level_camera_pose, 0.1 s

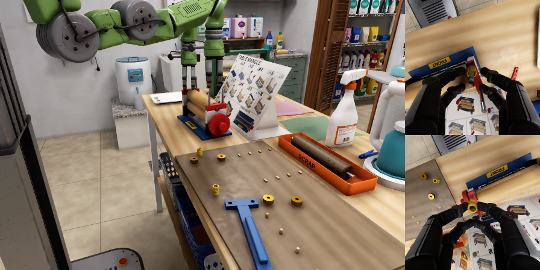R 38 225 971, 0 100 0, -3 0 100, 11, tips 19 -13 146, 18 14 146, -18 6 146, -18 -4 146. L -64 289 1200, -3 100 -1, -4 0 100, 27, tips 18 22 147, 18 -21 146, -18 -21 147, -18 21 147. Base. Camera 443, -1 40 91, 100 1 0
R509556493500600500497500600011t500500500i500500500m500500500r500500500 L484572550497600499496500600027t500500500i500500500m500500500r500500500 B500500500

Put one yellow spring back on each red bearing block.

R510558492500600500497500600000t500513493i500479491m500482490r500519490 L484572550497600500496500600027t500501500
